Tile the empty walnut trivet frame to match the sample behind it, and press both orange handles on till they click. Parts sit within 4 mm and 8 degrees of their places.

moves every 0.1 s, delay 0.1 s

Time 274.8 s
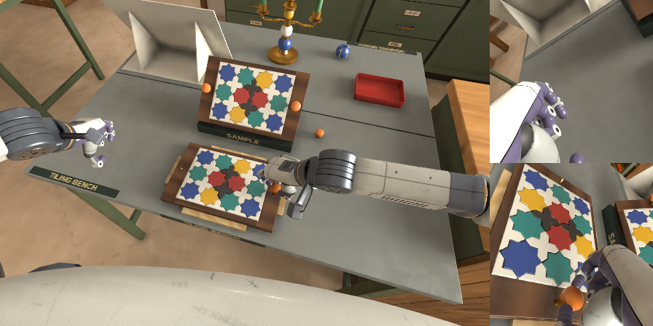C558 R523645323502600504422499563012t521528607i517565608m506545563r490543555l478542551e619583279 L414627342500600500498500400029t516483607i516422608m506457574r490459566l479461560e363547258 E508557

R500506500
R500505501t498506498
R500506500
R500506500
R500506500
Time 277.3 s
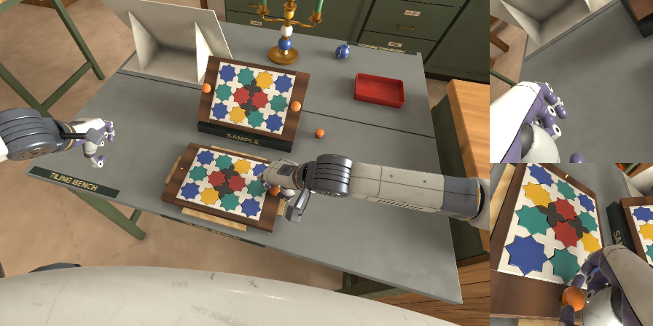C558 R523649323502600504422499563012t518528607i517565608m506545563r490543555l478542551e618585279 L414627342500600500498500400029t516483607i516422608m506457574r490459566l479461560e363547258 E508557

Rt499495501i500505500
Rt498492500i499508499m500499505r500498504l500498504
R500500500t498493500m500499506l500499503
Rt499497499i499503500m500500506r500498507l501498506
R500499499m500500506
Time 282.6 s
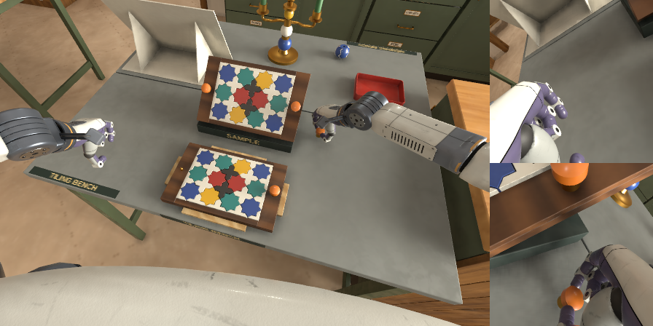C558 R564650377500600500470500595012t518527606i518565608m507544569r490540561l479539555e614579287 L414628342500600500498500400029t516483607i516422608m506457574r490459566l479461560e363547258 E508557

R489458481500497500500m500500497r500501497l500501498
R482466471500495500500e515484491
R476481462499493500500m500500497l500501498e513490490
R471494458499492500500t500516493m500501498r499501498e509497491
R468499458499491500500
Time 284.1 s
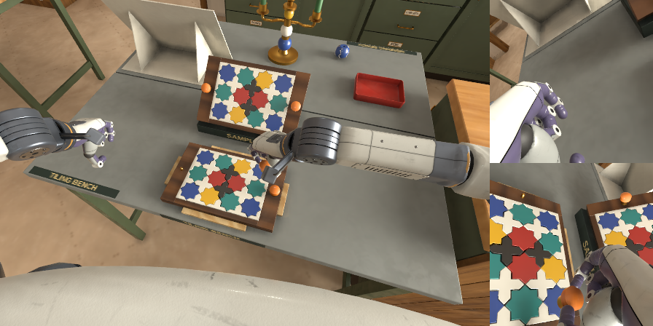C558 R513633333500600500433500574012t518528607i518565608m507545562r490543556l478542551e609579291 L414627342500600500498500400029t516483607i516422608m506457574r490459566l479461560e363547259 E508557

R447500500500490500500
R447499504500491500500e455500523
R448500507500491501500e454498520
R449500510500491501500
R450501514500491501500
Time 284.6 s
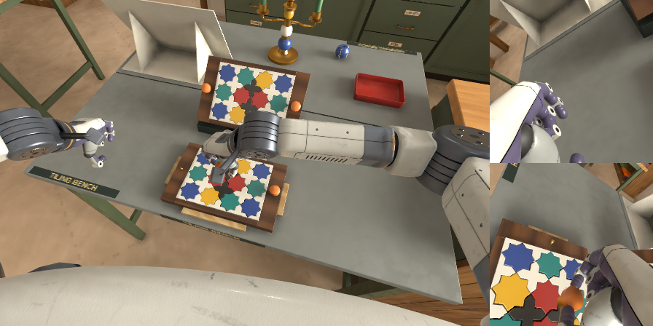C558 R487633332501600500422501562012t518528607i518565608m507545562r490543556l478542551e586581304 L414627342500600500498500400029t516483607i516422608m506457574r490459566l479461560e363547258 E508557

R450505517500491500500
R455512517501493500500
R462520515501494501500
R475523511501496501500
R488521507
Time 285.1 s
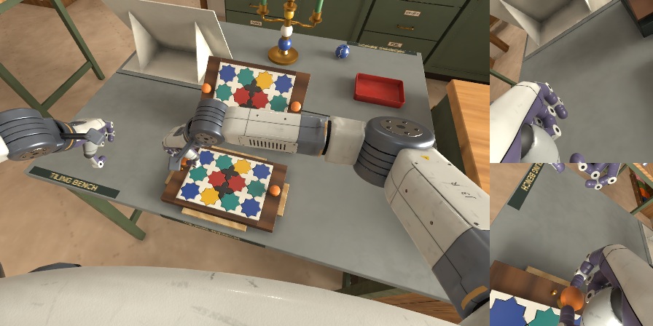C558 R460638341500600499413501548012t518528607i518565608m507545562r490543556l478542551e561582308 L414628342500600500498500400029t516483607i516422608m506457574r490459566l479461560e363547258 E508557

R496516503
Re498501500
R500502500500500500500
hold
hold
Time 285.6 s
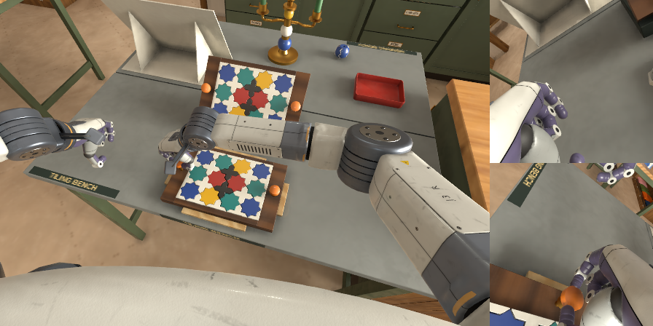C558 R456644343500600500412500547012t518528607i518565608m507545562r490543556l478542551e556584307 L414627342500600500498500400029t516483607i516422608m506457574r490459566l479461560e363547258 E508557

R501501501502500503500
R500502501504500504500
R500504500503500503500
R499506499
R500507500
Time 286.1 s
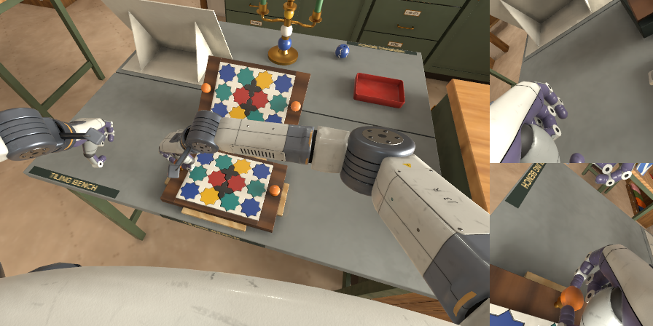C558 R456645343496600503412495547012t518528607i518565608m507545562r490543556l478542551e557585306 L414627342500600500498500400029t516483607i516422608m506457574r490459566l479461560e363547258 E508557

R500506501e499509495
R500505500e499511494
R500505500e499510494
R500506500
R500507500
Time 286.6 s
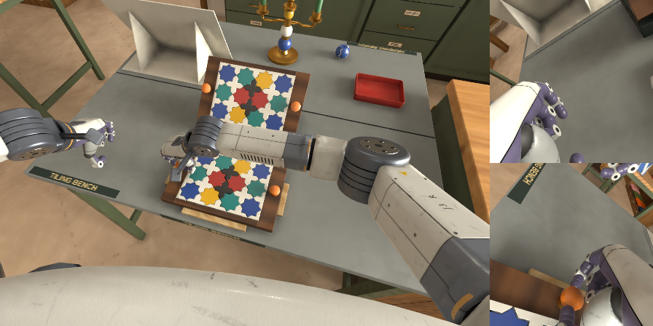C558 R456648343496600503412495547012t518528607i518565608m507545562r490543556l478542551e557590304 L414628342500600500498500400029t516483607i516422608m506457574r490459566l479461560e363547259 E508557

R500508500
R501510500
hold
hold
R500505500
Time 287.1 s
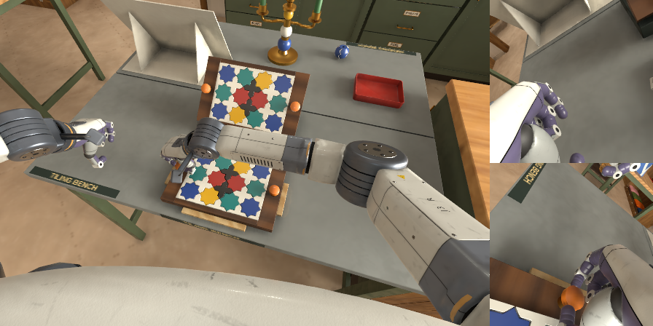C557 R456649343495600504412494547012t518528606i518565608m507545562r490543556l478542551e557591304 L414628342500600500498500400029t516483607i516422608m506457574r490459566l479461560e363547259 E508557

R500501500t501515495i503482490
R500499500
R501497501
R501497501
hold
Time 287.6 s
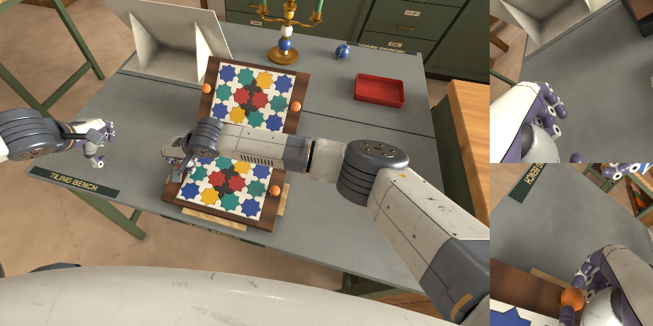C558 R456649343496600503412495547012t518528607i518565608m507545562r490543556l478542551e557590304 L414628342500600500498500400029t516483607i516422608m506457574r490459566l479461560e363547259 E508557

hold
Rt500508497i502490495
Rt499500500i500499500
Rt500498500i500502500
Rt499496500i499504499
Rt499491500i499511499m500499503r500499502l500499501
Rt497489500i498513498m500499507r500496503l501498505
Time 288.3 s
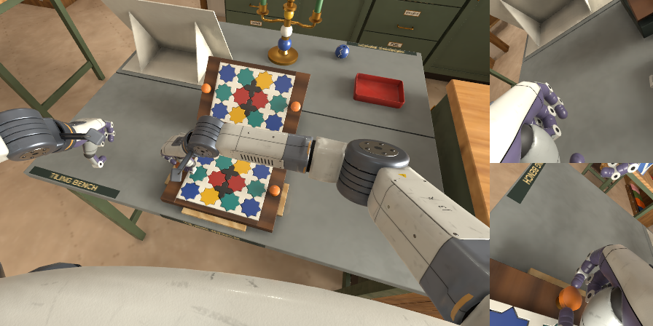C558 R456648343496600504412495547017t518525607i518568608m507545562r490543556l478542551e557590304 L414628342500600500498500400029t516483607i516422608m506457574r490459566l479461560e363547259 E508557

Rt498492499i499509499m500498507r500499505l500499504
Rt499497499i499503499m500499507r500499504l501498504
Rm500500505r500502505l501499504
Rm500501504r500499505l501499504
R500497500r500499504l500501503
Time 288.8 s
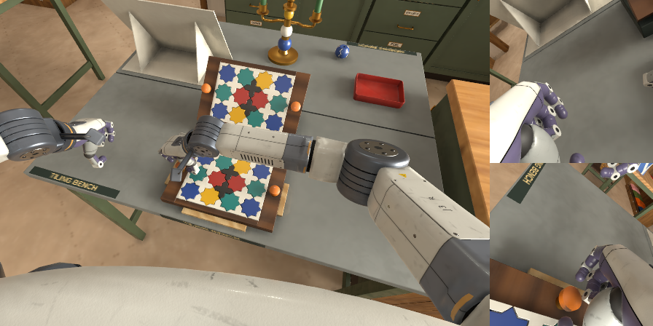C558 R456648343496600503412495547029t516516607i516578607m507543572r490541562l479539557e557590304 L414628342500600500498500400029t516483607i516422608m506457574r490459566l479461560e363547259 E508557

R500490500r500499503l500500502
R502479500500501500500l500500501
R505469499
R514463497500503500500
R526462495500505500500e529484506
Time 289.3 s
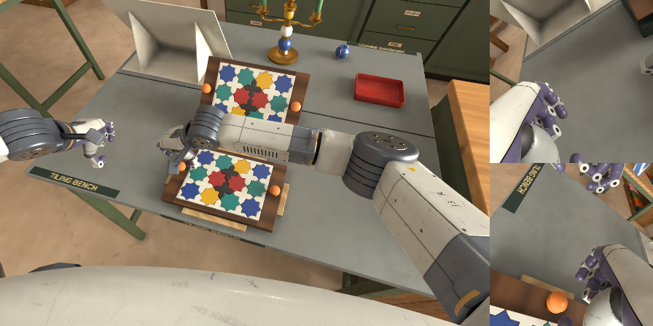C558 R458638343496600504412495548030t516516607i516578607m507544574r490540566l479539560e559587306 L414628342500600500498500400029t516483607i516422608m506457574r490459566l479461560e363547259 E508557

R538472494499508500500e538488502
R548486492499510499500
R553498491499511499500
R554501490498511499500
R555501490498511500500
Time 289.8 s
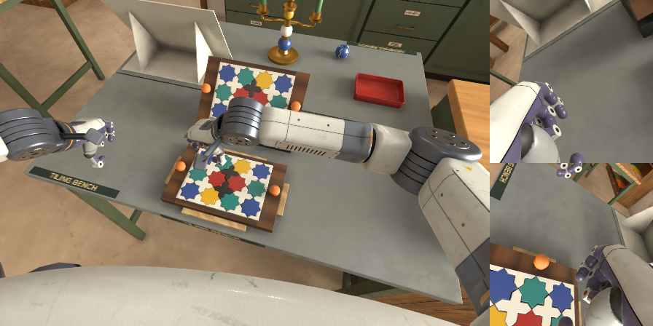C558 R480628339497600504422495562030t516516607i516578607m507544574r490540566l479539560e580583304 L414628342500600500498500400029t516483607i516422608m506457574r490459566l479461560e363547258 E508557

R555501490499511499500e547500479
R555502491499511499500e545497477
R555501491498511499500e544496474
R554501490498511499500e542495472
R554500490499511499500e541493469
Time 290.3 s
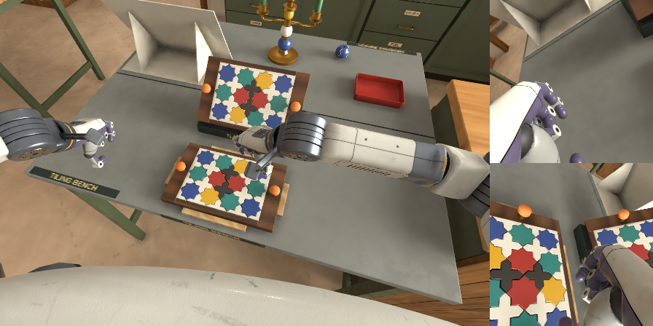C558 R507629334498600503434497575030t516516607i516578607m507544574r490540566l479539560e604584292 L414628342501600500498500400029t516483607i516422608m506457574r490459566l479461560e363547258 E508557

R554500491499511499500e540492466
R554500491499511499500e538490464
R555501491499511499500e535488462
R554500491499511500500e533485460
R552500491499511500500
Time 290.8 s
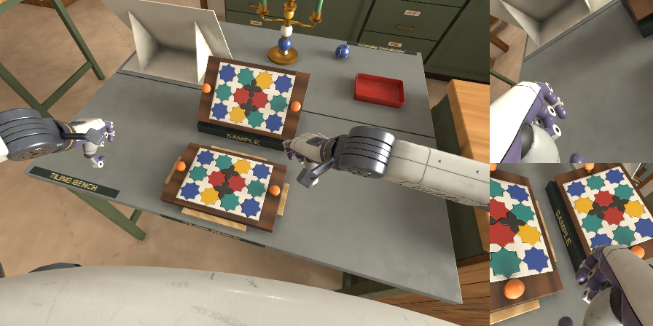C558 R536628329499600502451498587030t516516607i516578607m507544574r490540566l479539560e625579274 L414628342500600500498500400029t516483607i516422608m506457574r490459566l479461560e363547258 E508557

R547501491499510499500
R540500493499508499500
R529500495499506500500
R518500497
hold
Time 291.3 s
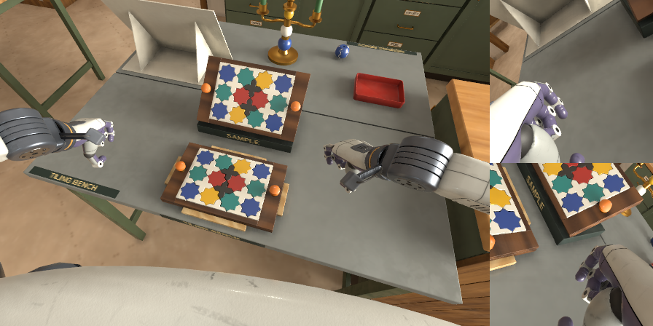C558 R559628325499600500466500594030t516516607i516578607m507544574r490540566l479539560e636572256 L414627342500600500498500400029t516483607i516422608m506457574r490459566l479461560e363547259 E508557

R501500501500500499500
hold
hold
hold
hold
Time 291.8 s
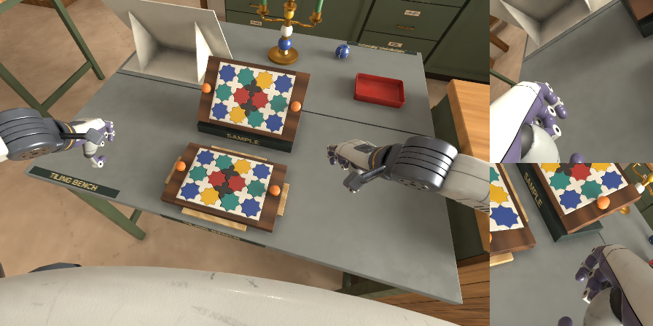C558 R560628325500600500467500594030t516516607i516578607m507544574r490540566l479539560e637571254 L414627342500600500498500400029t516483607i516422608m506457574r490459566l479461560e363547258 E508557

hold
hold
hold
hold
hold
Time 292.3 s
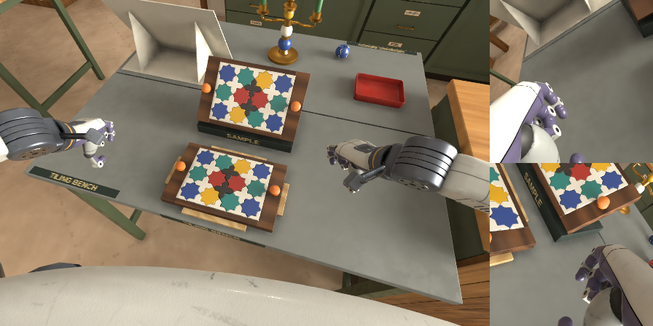C558 R560628325500600500467500594030t516516607i516578607m507544574r490540566l479539560e637571254 L414627342500600500498500400029t516483607i516422608m506457574r490459566l479461560e363547258 E508557

done
